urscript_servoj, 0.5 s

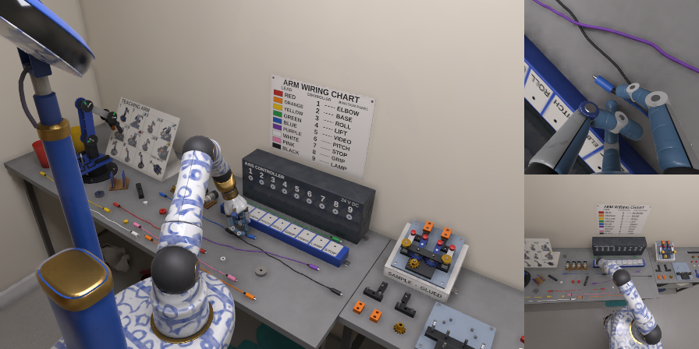R joints -33 58 -2 79 -25 53 -54, 547 198 830, 8 -37 -92, -21 90 -38, 24, tips 0 29 102, 14 7 146, -13 7 147. Torso joints 570. Base. Camera -380 -597 1841, 67 52 -53, 62 -79 1
servoj([-0.5809, 1.0160, -0.0336, 1.3855, -0.4313, 0.9259, -0.9424])
rq_move(213)
set_thumb([0.000, 0.029, 0.102])
set_index([0.014, 0.007, 0.146])
set_middle([-0.013, 0.007, 0.147])
set_torso([0.570])
set_base([0.000, 0.000, 0.0000])

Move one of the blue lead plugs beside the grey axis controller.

servoj([-0.5763, 1.0360, -0.0375, 1.4135, -0.4591, 0.8648, -0.9591])
rq_move(211)
set_index([0.013, 0.009, 0.147])
set_middle([-0.014, 0.009, 0.147])
set_base([0.000, 0.000, 0.0001])
